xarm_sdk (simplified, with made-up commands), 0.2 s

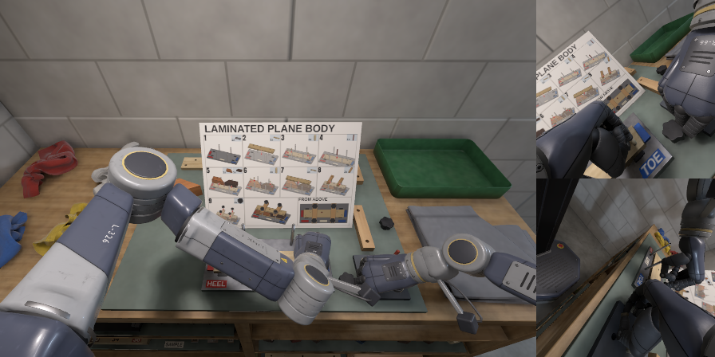R 346 -243 24, 21 1 -98, -7 100 0, 0, tips 17 35 106, 19 54 108, 7 44 74, -10 40 66, -21 39 59. L 394 -121 67, 17 -10 -98, -95 25 -19, 0, tips 21 -44 80, 17 -48 124, 6 -43 74, -10 -41 66, -22 -39 60. Base. Head 0 46. Camera 111 -1 647, 70 0 -72, 0 -100 0
right.set_servo_cartesian([345.5, -243.2, 23.6, -179.9, 12.3, -175.7])
right.set_gripper_position(0)
right.move_thumb(17.3, 34.5, 106.2)
right.move_index(18.8, 54.4, 108.0)
right.move_middle(6.5, 43.9, 73.7)
right.move_ring(-9.9, 40.3, 65.8)
right.move_little(-21.4, 39.5, 59.4)
left.set_servo_cartesian([393.9, -121.1, 66.7, -169.1, -3.0, -105.5])
left.set_gripper_position(0)
left.move_thumb(21.2, -44.0, 80.4)
left.move_index(17.3, -47.8, 124.4)
left.move_middle(6.5, -43.4, 74.2)
left.move_ring(-9.7, -40.5, 65.9)
left.move_little(-21.8, -38.8, 60.0)
base.move(0.0, 0.0, 0.0)
head.move(-0.1, 46.0)

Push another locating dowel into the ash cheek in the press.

right.set_servo_cartesian([346.4, -243.3, 23.4, -179.9, 12.2, -175.7])
right.move_thumb(18.3, 39.8, 103.8)
right.move_index(19.8, 49.4, 104.9)
right.move_middle(6.5, 43.9, 71.2)
right.move_ring(-9.9, 40.3, 63.2)
right.move_little(-20.6, 39.5, 56.6)
left.set_servo_cartesian([391.4, -116.8, 46.1, -170.6, -2.5, -105.5])
left.move_thumb(21.5, -44.8, 80.6)
left.move_index(16.3, -47.8, 124.4)
left.move_middle(6.6, -43.5, 74.7)
left.move_ring(-9.7, -40.1, 66.0)
left.move_little(-21.7, -38.8, 60.0)
base.move(-0.1, 0.2, 0.0)
